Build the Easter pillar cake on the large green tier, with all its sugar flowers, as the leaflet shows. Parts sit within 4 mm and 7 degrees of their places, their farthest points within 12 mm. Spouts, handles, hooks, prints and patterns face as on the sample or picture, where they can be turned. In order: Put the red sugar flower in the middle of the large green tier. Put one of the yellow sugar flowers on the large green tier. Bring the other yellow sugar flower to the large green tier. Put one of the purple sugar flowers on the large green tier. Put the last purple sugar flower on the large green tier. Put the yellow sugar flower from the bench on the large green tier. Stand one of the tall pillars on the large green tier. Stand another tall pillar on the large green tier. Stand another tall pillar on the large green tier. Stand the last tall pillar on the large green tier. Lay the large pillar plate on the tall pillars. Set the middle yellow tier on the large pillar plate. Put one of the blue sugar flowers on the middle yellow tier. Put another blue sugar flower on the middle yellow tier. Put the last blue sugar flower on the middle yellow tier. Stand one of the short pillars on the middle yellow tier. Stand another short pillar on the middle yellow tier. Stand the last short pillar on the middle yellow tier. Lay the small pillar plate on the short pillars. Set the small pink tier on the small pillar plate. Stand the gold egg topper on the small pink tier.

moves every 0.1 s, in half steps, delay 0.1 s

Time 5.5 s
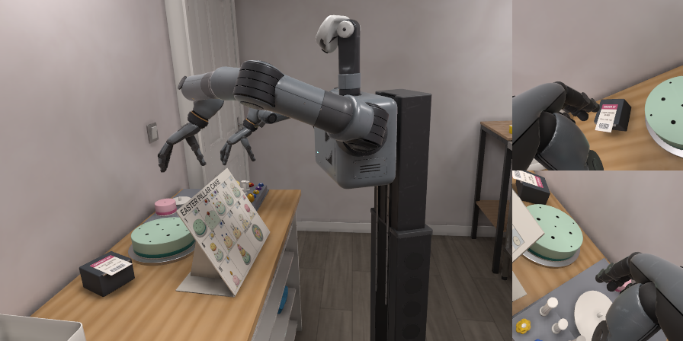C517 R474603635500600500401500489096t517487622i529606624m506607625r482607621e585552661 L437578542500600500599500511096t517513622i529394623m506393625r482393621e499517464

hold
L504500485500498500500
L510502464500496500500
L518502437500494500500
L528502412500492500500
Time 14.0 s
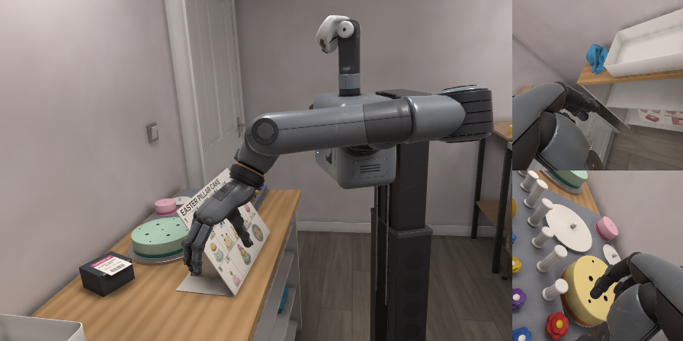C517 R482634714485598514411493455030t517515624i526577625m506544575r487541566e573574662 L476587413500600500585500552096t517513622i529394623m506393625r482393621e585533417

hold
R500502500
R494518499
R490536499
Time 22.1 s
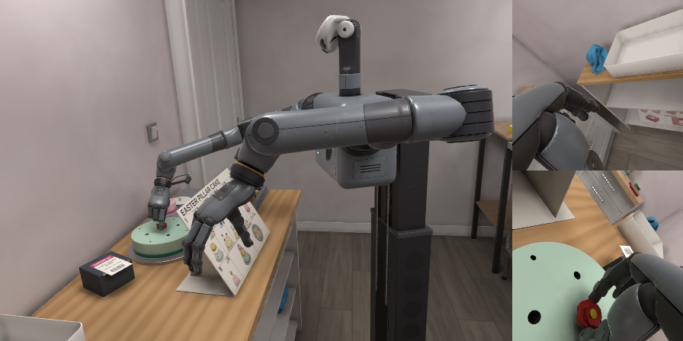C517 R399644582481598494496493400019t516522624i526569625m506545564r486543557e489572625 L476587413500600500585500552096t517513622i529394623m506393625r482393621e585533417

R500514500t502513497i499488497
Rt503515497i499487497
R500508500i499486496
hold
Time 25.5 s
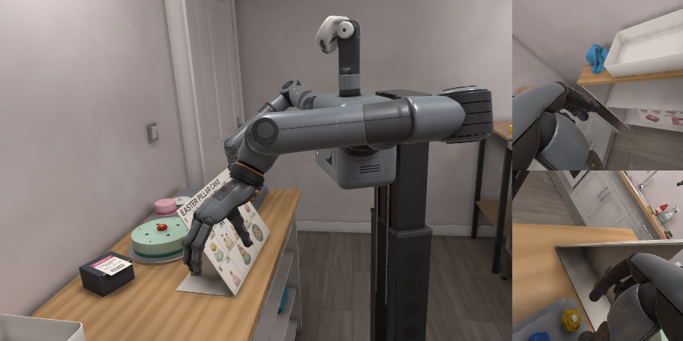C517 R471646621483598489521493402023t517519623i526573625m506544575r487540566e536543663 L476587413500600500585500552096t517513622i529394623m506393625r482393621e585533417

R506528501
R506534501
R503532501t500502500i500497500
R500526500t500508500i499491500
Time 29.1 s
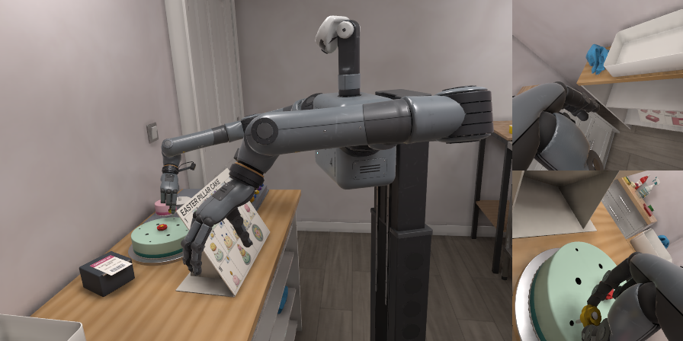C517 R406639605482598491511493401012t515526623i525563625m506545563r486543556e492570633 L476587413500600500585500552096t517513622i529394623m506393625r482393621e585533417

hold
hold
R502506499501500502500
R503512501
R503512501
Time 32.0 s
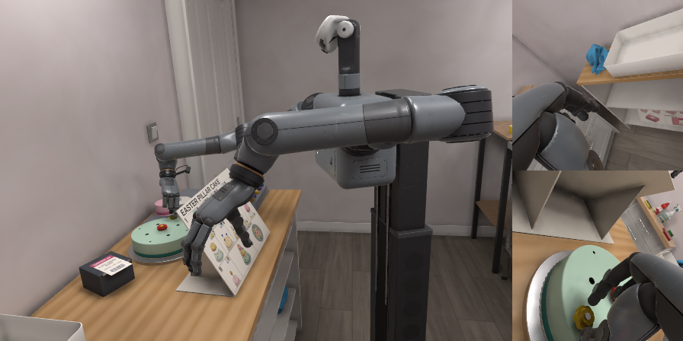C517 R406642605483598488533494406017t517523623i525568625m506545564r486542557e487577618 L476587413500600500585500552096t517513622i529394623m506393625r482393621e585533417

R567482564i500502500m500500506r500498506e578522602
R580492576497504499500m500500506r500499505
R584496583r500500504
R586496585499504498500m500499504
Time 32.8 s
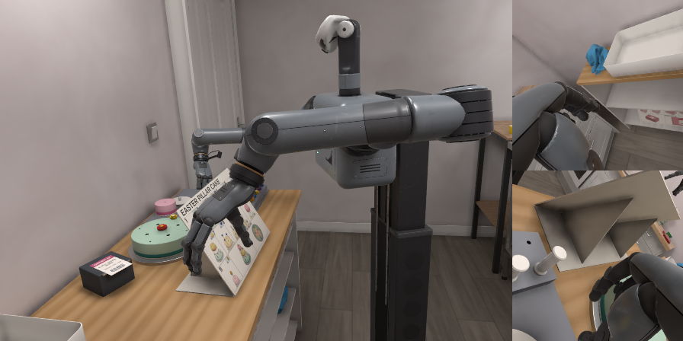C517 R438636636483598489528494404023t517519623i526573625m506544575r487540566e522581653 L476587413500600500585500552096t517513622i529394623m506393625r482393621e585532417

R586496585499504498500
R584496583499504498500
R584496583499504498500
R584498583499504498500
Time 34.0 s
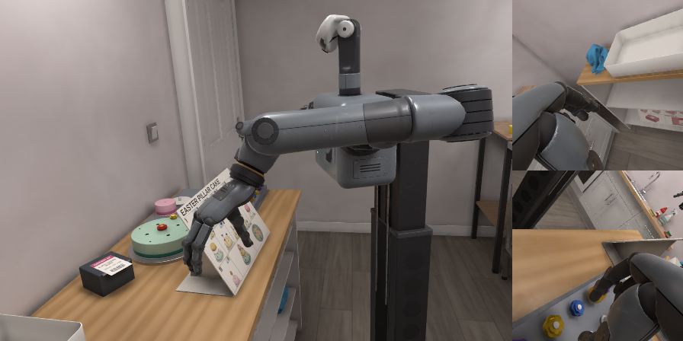C517 R485641683482598489520493402023t517519623i526573625m506544575r487540566e554569664 L476587413500600500585500552096t517513622i529394623m506393625r482393621e585532417

R502524503
hold
hold
hold
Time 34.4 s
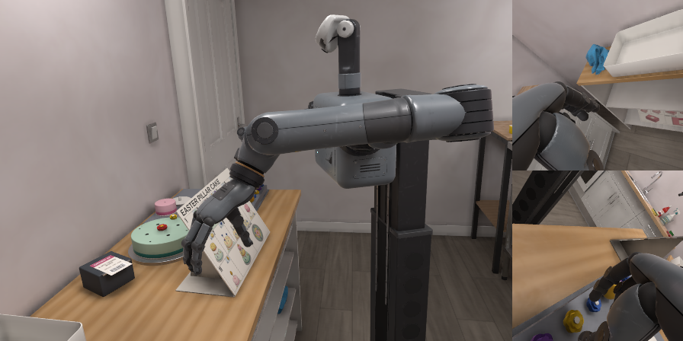C517 R487647684483598489521493402023t517519623i526573625m506544575r487540566e553572664 L476587413500600500585500552096t517513622i529394623m506393625r482393621e585532417

R500514500
R500528500
R498532501
R500530500t500502501i500497500
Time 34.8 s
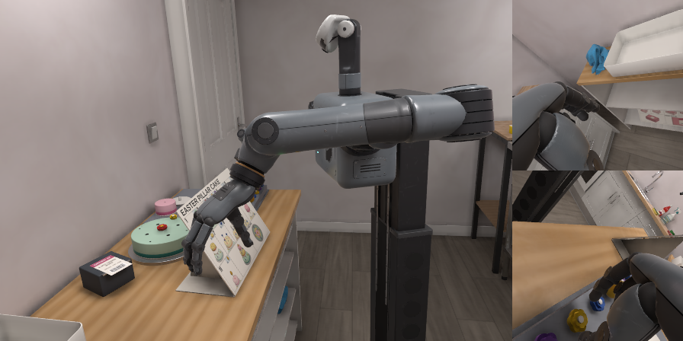C517 R487649684483598490520493402023t517519623i526573625m506544575r487540566e552574663 L476587413500600500585500552096t517513622i529394623m506393625r482393621e585532417

R500524500t500508501i499491500
R500518500t500511500i499487500
Rt500512500i500494500
R502504499t500505500
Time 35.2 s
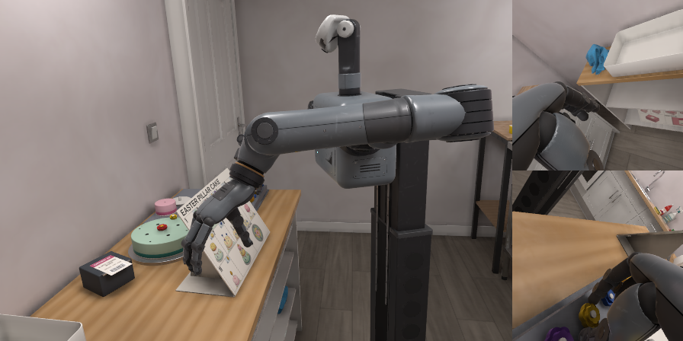C517 R487655685483598490520493402014t517524624i525566625m506544575r487540566e550577662 L476587413500600500585500552096t517513622i529394623m506393625r482393621e585532417

Rt501503499i499493498
Rt502508497i499486496m500500497r500501498
Rt502514496i498481494r500500497
Rt503515496m500500497
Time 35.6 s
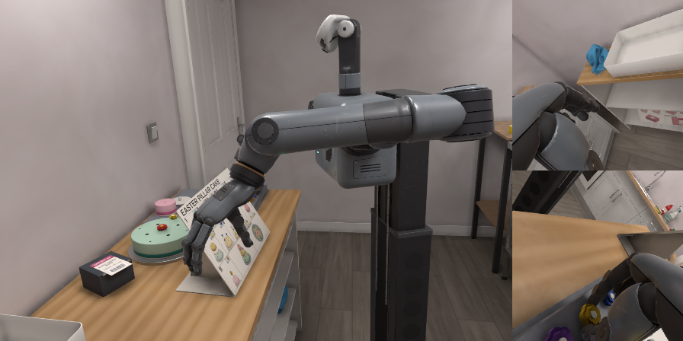C517 R487655684482598490520494402012t516526624i525565625m506544575r487540566e550577662 L476587413500600500585500552096t517513622i529394623m506393625r482393621e585532417

Rt502511497i499487496r500500498
Rt501504499i500496499m500500501r500500501
Rt500499500i500501500
R500500500t500498500i500502500r500500502
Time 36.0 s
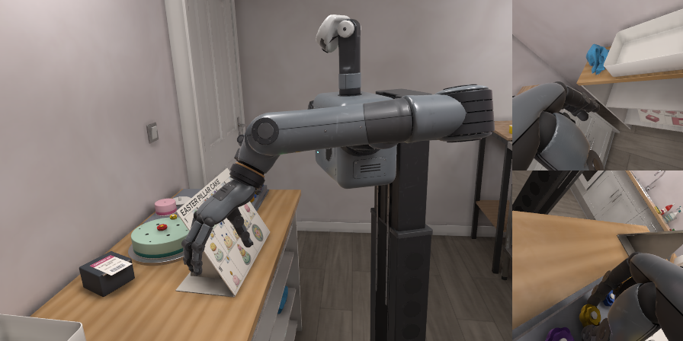C517 R487655684483598490520494402011t515526623i525564625m506544572r487540563e550578662 L476587413500600500585500552096t517513622i529394623m506393625r482393621e585532417

Rt500497500i500502500
Ri500502500
Rt501494500i501507499
R499506498t502491500i501507499m500500501r500500501
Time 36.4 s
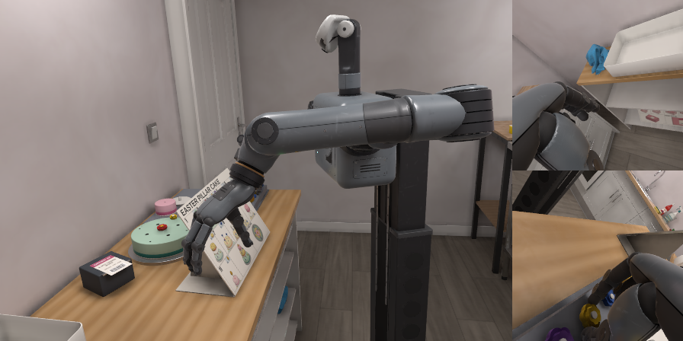C517 R487655684483598490520494402014t515524623i525567626m506544573r487540565e550577662 L476587413500600500585500552096t517513622i529394623m506393625r482393621e585532417

R498512497t502502501i500494500m500500502r500500502
R498512497t501510501i499490500
Ri499488500r500500501
Rt500506500i499495500
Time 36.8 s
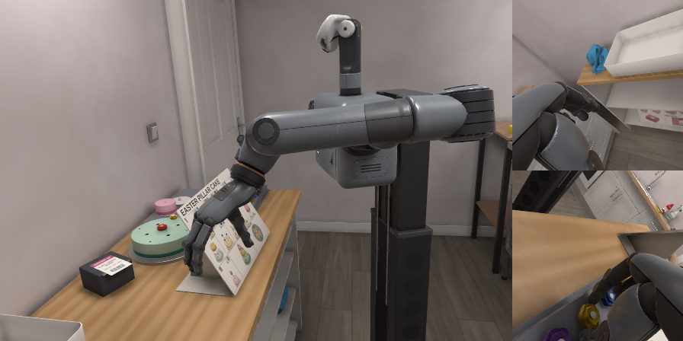C517 R487655684482598491520495402016t516523624i525566625m506544575r487540567e550578662 L476587412500600500585500552096t517513622i529394623m506393625r482393621e585532417

Rt502504499i500495499
Rt502509497i499488496m500500497r500500498
Rt503515495i499483493r500500497
Rt503517495m500500497
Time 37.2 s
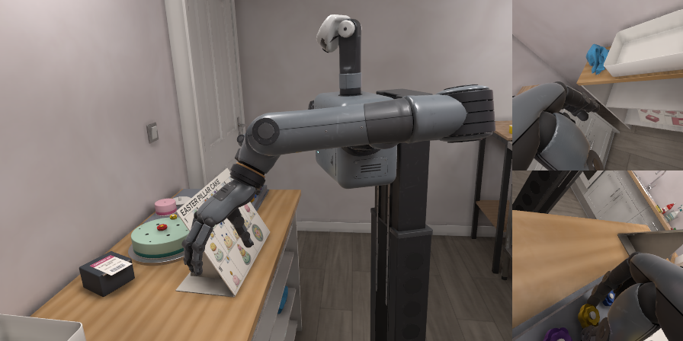C517 R487655684482598491520495402013t516525624i525563626m506544575r487540567e550578662 L476587412500600500586500552096t517513622i529394623m506393625r482393621e585532417

Rt503518496i498484494m500500497r500500497
Rm500500497r500500497
Rm500500497
Rt504517496m500500497r500500497
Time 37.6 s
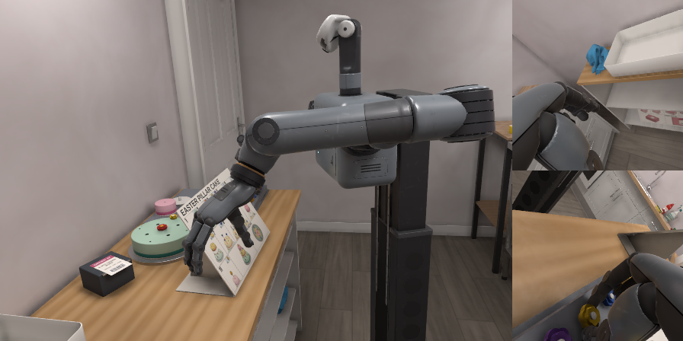C517 R487655684482598491520494402011t515526623i525562625m506544570r487540563e550578662 L476587413500600500585500552096t517513622i529394623m506393625r482393621e585532417

hold
Rm500500497r500500497
hold
R500508500m500500497r500501498
R500492500
R499470498e508476509
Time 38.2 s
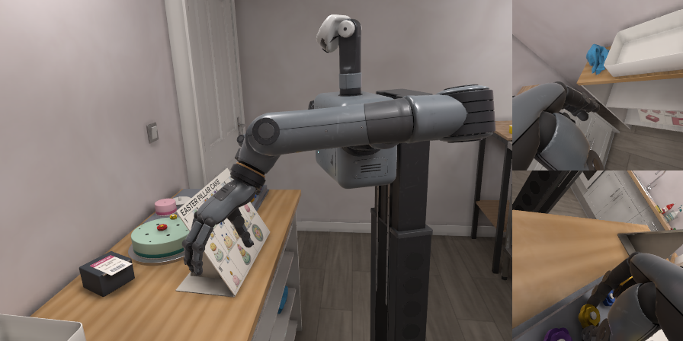C517 R487655684482598491520494402011t515526623i525563625m506544566r487541558e550578662 L476587412500600500585500552096t517513622i529394623m506393625r482393621e585532417

R496440498t504515497i499485495m500501499r500501499
R496418493t504513497i499487496
R486406476t503511498i499488497m500501499r500501499
R470406455t503510498i499489497r500501499
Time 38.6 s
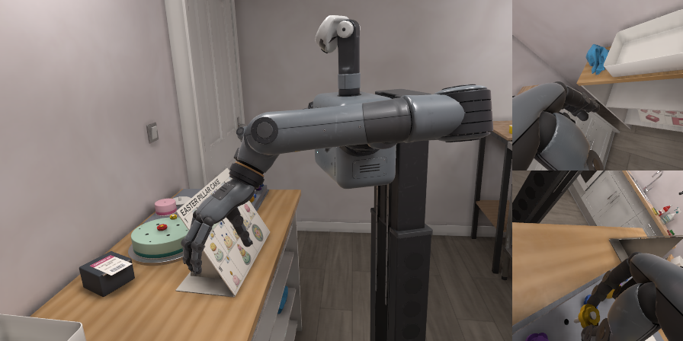C517 R486644683482598490520494402012t516526623i525563625m506545564r487542557e553570664 L476587413500600500585500552096t517513622i529394623m506393625r482393621e585532417

R451428434t503511498i499488496e499462506
R437454417498502501500t503513497i499486495e488474503
R429480408498504501500t503515496i499485494
R427498402t503517496i499484494
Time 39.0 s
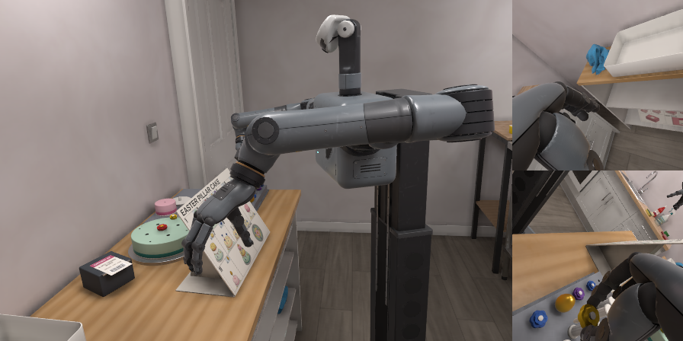C517 R476628670482598490520494402012t516525624i525562625m506545563r486543556e554562666 L476587413500600500585500552096t517513622i529394623m506393625r482393621e585533417

R427506402t503518496i499483494
R427508402498502501500
R427508402
R426508400500502500500
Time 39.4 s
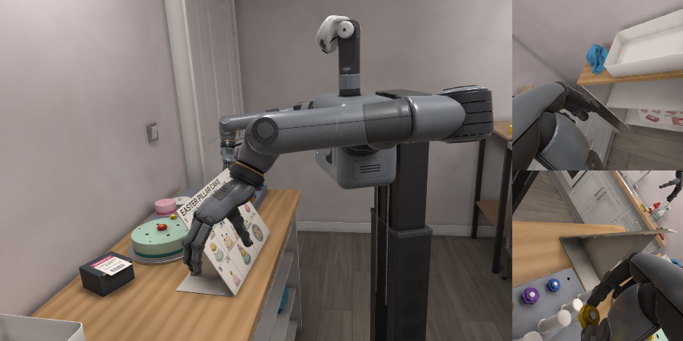C517 R460628648483598490518493402012t516526624i525563625m506545563r486543556e546566664 L476587413500600500585500552096t517513622i529394623m506393625r482393621e585533417

R426508400501504502500e436530480
R426508400
R426508400
R426508400498502501500
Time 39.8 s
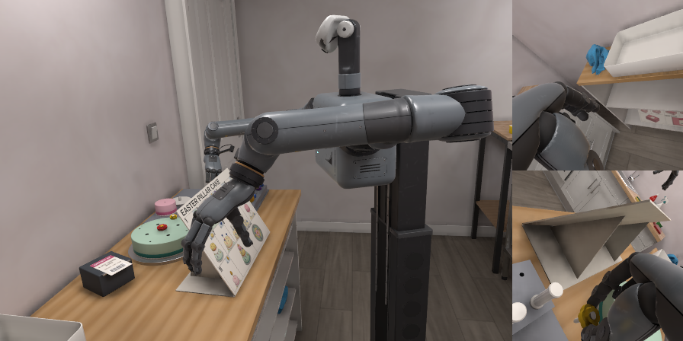C517 R445629627483598491516494402012t516526624i525563625m506545563r486543556e532573660 L476587413500600500585500552096t517513622i529394623m506393625r482393621e585532417

R426508400
R426508400501502502500
R427506402
R427506402499502503500
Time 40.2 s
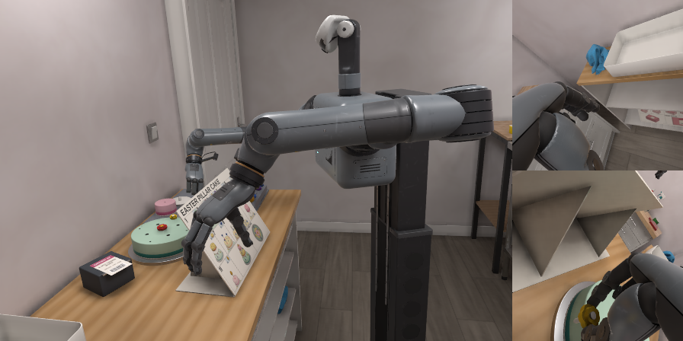C517 R429631605483598491515493401012t516526624i525563625m506545563r486543556e516581650 L476587413500600500585500552096t517513622i529394623m506393625r482393621e585532417

R426508400499504503500
R426508400
R429508401501502502500
R431508404
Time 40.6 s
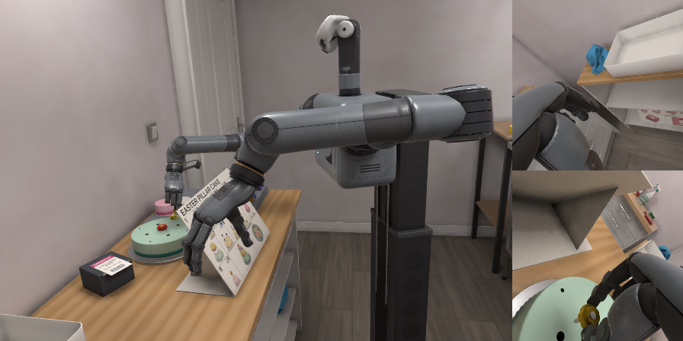C517 R413633584482598491513493401012t516526624i525563625m506545563r486543556e500584633 L476587413500600500585500552096t517513622i529394623m506393625r482393621e585532417

R438508414501502502500
R447506427
R460506447499502503500
R471510464
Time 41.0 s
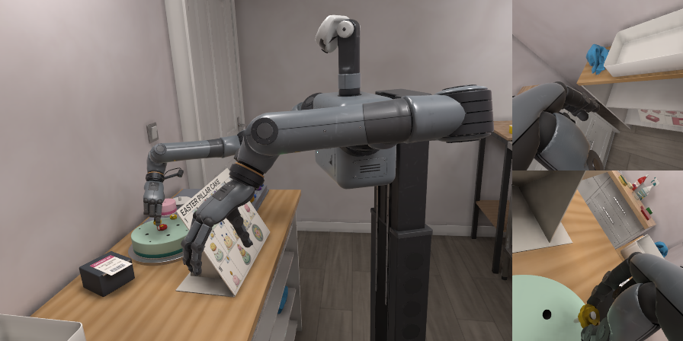C517 R399634565483598491512493401012t516526624i525563625m506545563r486543556e486581612 L476587413500600500585500552096t517513622i529394623m506393625r482393621e585532417

R479516476t504514497i499485495
R485518481t503510498i499490497
R492512488t503508498i499491497
Rm500500501
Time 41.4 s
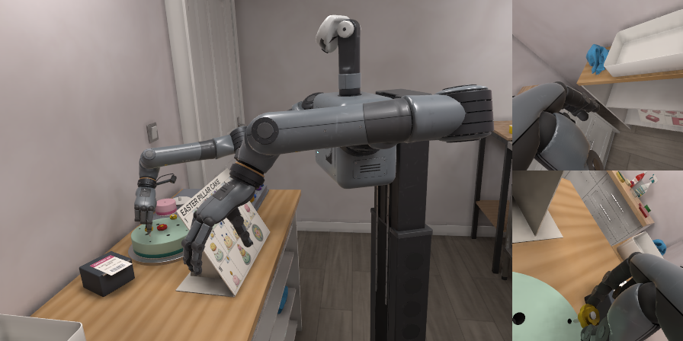C517 R394637559482598491512493401012t516526624i525563625m506545563r486543556e482576600 L476587413500600500585500552096t517513622i529394623m506393625r482393621e585532417

Rr500500501
hold
hold
hold
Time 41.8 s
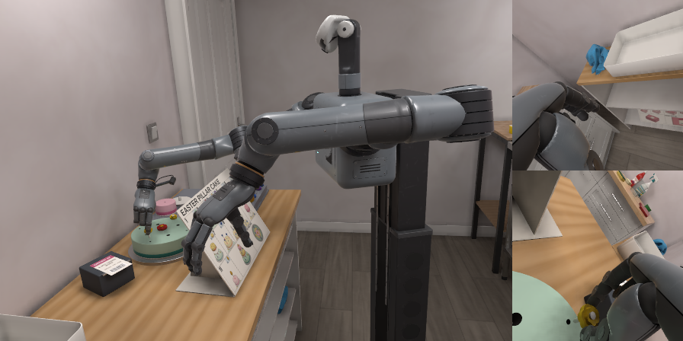C517 R394638558481598491512493401013t517525624i525563625m506545564r486543557e482576599 L476587413500600500585500552096t517513622i529394623m506393625r482393621e585532417

Re496492505
Re494480509
Re491476508
Re492474506
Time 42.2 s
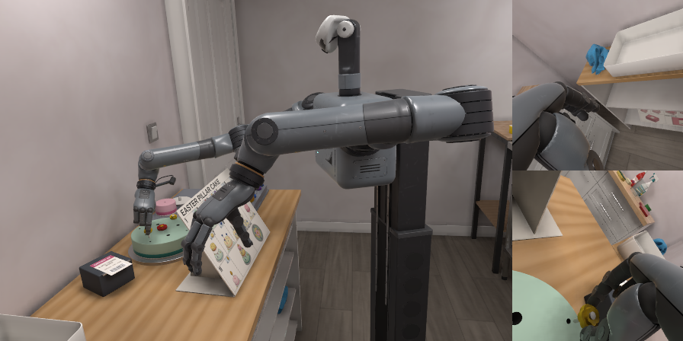C517 R394638558481598491512493401013t517525624i525563625m506545564r486543557e481574600 L476587413500600500585500552096t517513622i529394623m506393625r482393621e585532417

Re492474503
R500500500e493474497
Re493476493
Re493476490
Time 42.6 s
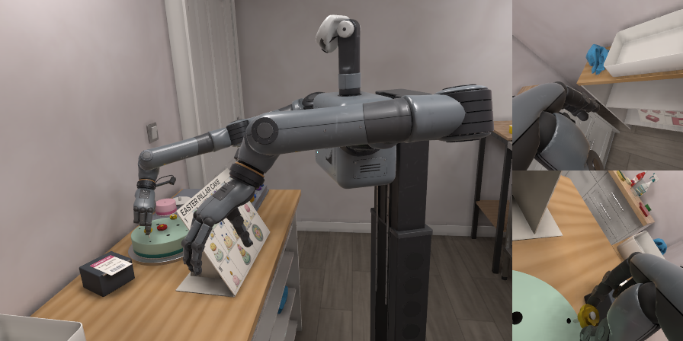C517 R394638558481598491512493401013t517525624i525563625m506545564r486543557e480569601 L476587413500600500585500552096t517513622i529394623m506393625r482393621e585532417

R503500501502500499500e491480487
Re493478483
Re494482480
Re494488477
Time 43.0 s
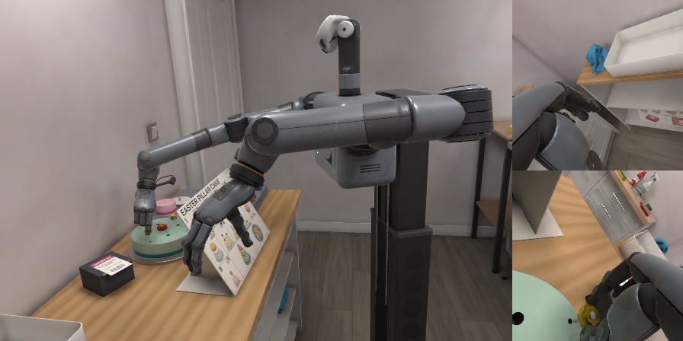C517 R394638558482598492512494401013t517525624i525563625m506545564r486543557e478564598 L476587413500600500585500552096t517513622i529394623m506393625r482393621e585532417

R500500500t501509498
Re499498488
hold
hold
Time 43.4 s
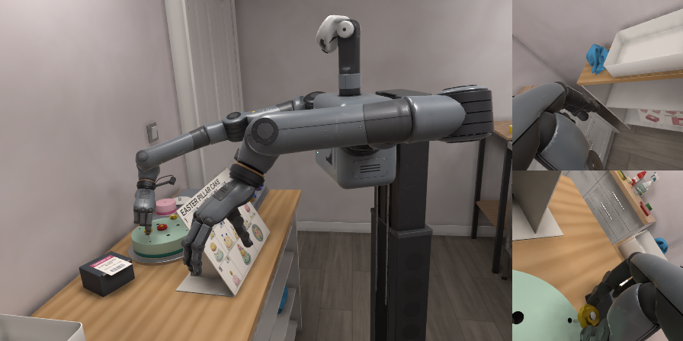C517 R394638558482598492512494401013t516525624i525563625m506545564r486543557e478562594 L476587413500600500585500552096t517513622i529394623m506393625r482393621e585532417

hold
R502504499501500504500
R505508497502500506500
R506508498501500504500
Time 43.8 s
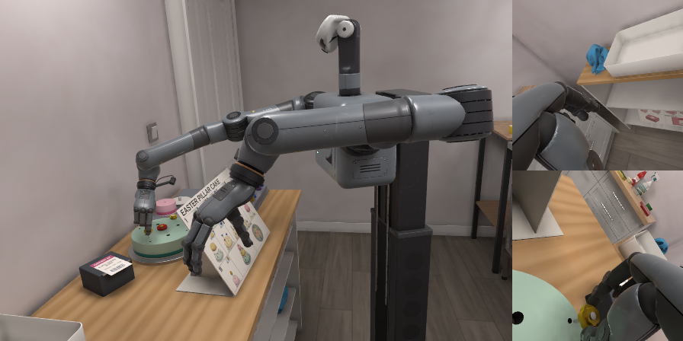C517 R394638558480598492512494401013t516525624i525563625m506545564r486543557e478561596 L476587413500600500585500552096t517513622i529394623m506393625r482393621e585532417

R504508499
R502508499
R502508499e502512506
hold
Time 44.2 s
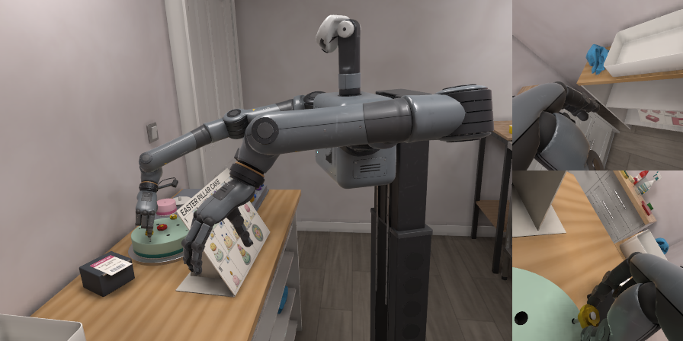C517 R394640558478597492512495401013t516525624i525562625m506545564r486543557e478560599 L476587413500600500585500552096t517513622i529394623m506393625r482393621e585532417

hold
hold
hold
R500508500
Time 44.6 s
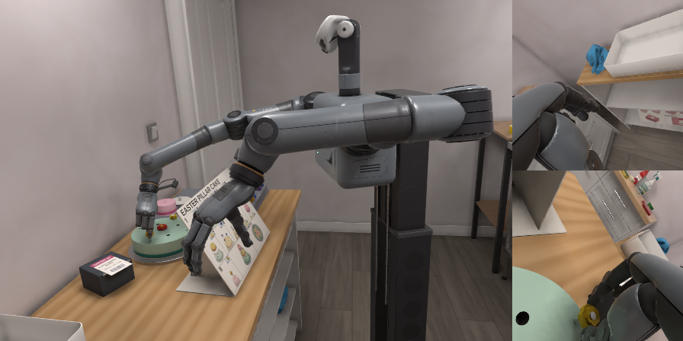C517 R395640558478597492512495401013t516525624i525562625m506545564r486543557e478561600 L476587413500600500585500552096t517513622i529394623m506393625r482393621e585532417

R500516500
R500520500t502510498
R501524502t502511498i499489497e503522491
R498522501t503513497i499488496e506522494
